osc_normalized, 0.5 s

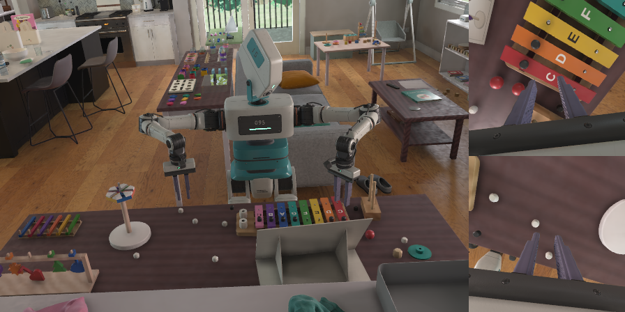R 440 -349 889, 0 0 -100, 19 -98 0, 29. L 486 319 854, 1 0 -100, -80 -59 -1, 41. Base. Camera 1961 -49 1830, -89 -4 -45, -1 100 -7

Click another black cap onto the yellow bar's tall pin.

[0.000, 0.000, 0.000, 0.000, 0.000, 0.000, 0.55, -0.438, 0.417, -0.176, -0.003, 0.001, -0.959, 0.36, 0.000, 0.000, 0.000]
